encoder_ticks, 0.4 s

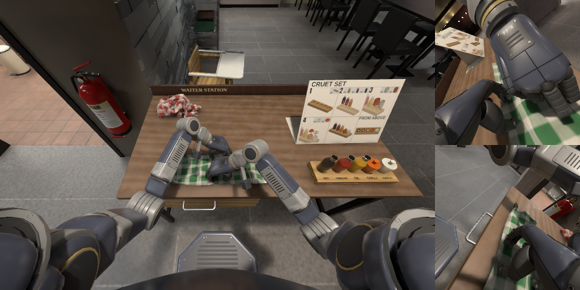R joints 41 24 -73 98 51 -79 -49, 375 -9 823, 0 0 -100, 7 100 0, 40, tips 15 19 124, 24 75 125, 6 74 125, -10 40 66, -21 39 59. L joints 0 31 -23 73 45 -84 -62, 481 -8 824, 0 0 -100, -7 100 0, 40, tips 15 -20 125, 24 -74 126, 7 -75 125, -10 -40 66, -22 -39 59. Torso joints 600. Base. Head 0 54. Camera 106 0 1451, 58 0 -81, 0 -100 0
2514,2316,1216,3158,2627,1149,1492,40,15,19,124,24,75,125,6,74,125,-10,40,66,-21,39,59,2049,2401,1790,2874,2554,1089,1340,40,15,-20,125,24,-74,126,7,-75,125,-10,-40,66,-22,-39,59,600,0,0,2048,2048,2667

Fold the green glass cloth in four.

2516,2313,1215,3156,2625,1152,1489,40,15,19,124,24,75,125,6,74,125,-10,40,66,-21,39,59,2049,2399,1790,2872,2554,1093,1337,40,15,-19,125,23,-74,125,7,-75,125,-10,-40,66,-21,-39,59,600,0,0,2048,2048,2667
